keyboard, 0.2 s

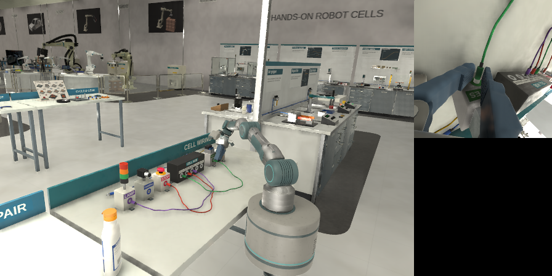R 97 676 1891, -32 84 -44, -48 -54 -70, 18. Base. Camera 736, 1 27 96, 100 -4 0

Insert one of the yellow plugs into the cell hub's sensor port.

> d7 r30 s16 i1 e5 z10
